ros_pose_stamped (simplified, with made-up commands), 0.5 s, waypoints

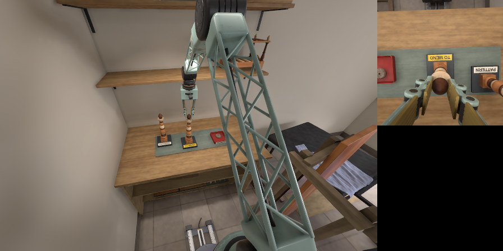R 909 -3 335, 0 0 -100, 19 98 0, 33. Base. Camera 64 191 934, 76 -17 -63, -22 -98 0
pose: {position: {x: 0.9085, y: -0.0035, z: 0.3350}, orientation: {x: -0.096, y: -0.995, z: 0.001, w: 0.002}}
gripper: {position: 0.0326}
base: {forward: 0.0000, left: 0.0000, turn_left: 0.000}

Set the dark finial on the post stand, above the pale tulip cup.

pose: {position: {x: 0.9085, y: -0.0034, z: 0.3262}, orientation: {x: -0.107, y: -0.994, z: 0.001, w: 0.002}}
gripper: {position: 0.0280}
base: {forward: 0.0004, left: 0.0000, turn_left: 0.000}
